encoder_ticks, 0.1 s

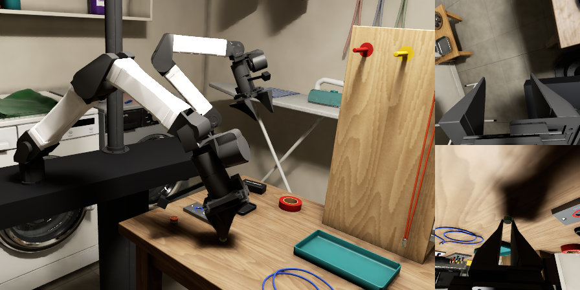R joints 27 47 74 30 83 -13, 527 -46 32, 36 33 -87, -68 74 0, 14. L joints -60 -44 136 66 80 115, 215 431 192, 33 24 -91, -8 -96 -28, 75. Camera 1089 -613 493, -69 66 -30, 67 74 6
2358,2577,2895,2395,2987,1896,14,1367,1551,3592,2794,2961,3353,75

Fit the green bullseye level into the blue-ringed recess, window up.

2397,2504,3004,2343,3001,1929,10,1367,1551,3592,2794,2961,3353,75
